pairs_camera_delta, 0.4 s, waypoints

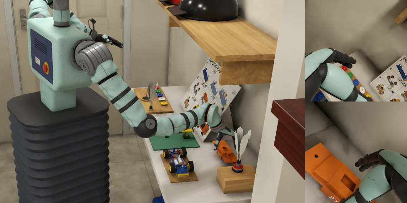R 312 195 1757, -3 91 42, 98 -5 19, 78, tips 13 -7 104, 18 85 105, 3 84 105. L -190 -300 2161, 79 48 -37, -44 3 -90, 81, tips 13 10 103, 18 -89 104, 3 -89 105. Base. Camera 1747, 3 -91 -42

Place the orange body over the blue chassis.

R: position x=-2 y=+16 z=+8 rotation rx=-0.4 ry=+0.4 rz=+0.3 grip=-8 thumb thumb_x=+0 thumb_y=+4 thumb_z=+0 index index_x=+0 index_y=-4 index_z=+0 middle middle_x=+0 middle_y=-2 middle_z=+0 | L: position x=+0 y=+0 z=+0 rotation rx=+0.1 ry=-0.1 rz=+0.0 | base forward=+0 left=+0 turn_left=+0.0
